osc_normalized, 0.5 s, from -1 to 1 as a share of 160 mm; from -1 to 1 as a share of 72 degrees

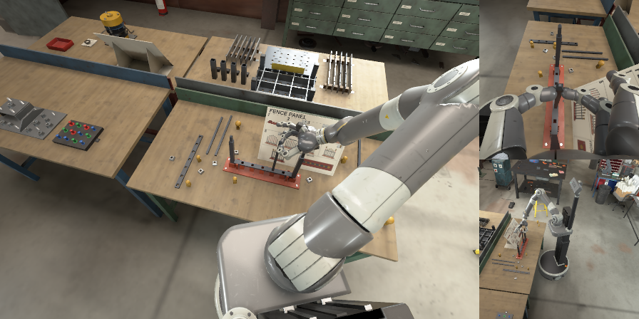R 522 -124 283, 36 69 -62, 90 -44 3, 6, tips 0 -16 156, 30 95 176, 0 14 159, -30 94 176. Base. Head -10 58. Camera 8 144 1051, 52 -9 -85, -17 -98 0

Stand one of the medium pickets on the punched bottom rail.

[-0.004, -0.006, 0.012, 0.000, 0.000, 0.000, 0.68, 0.000, -0.071, 0.017, 0.000, 0.109, -0.057, 0.000, 0.076, 0.013, 0.000, 0.099, -0.051, 0.000, 0.000, 0.000, 0.000, 0.000]
